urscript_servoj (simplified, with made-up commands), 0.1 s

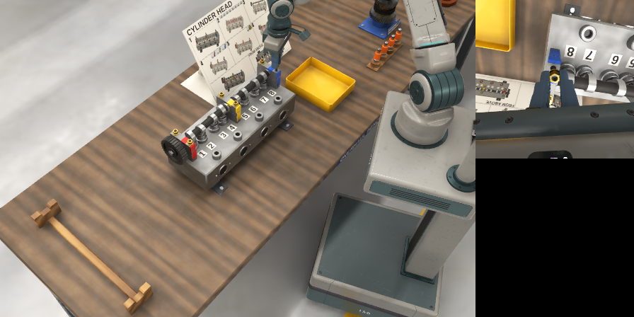R joints 54 41 59 108 -43 57 -149, 528 -91 222, -1 -1 -100, 11 99 -1, 12. Torso joints 595. Base. Camera 246 1096 1312, 20 -57 -80, -94 -33 0
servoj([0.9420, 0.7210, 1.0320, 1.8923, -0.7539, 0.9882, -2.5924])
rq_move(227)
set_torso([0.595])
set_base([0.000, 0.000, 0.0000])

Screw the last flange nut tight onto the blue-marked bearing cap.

servoj([0.9470, 0.7207, 1.0315, 1.8947, -0.7543, 0.9861, -2.5951])
rq_move(241)
set_base([0.000, 0.000, 0.0005])
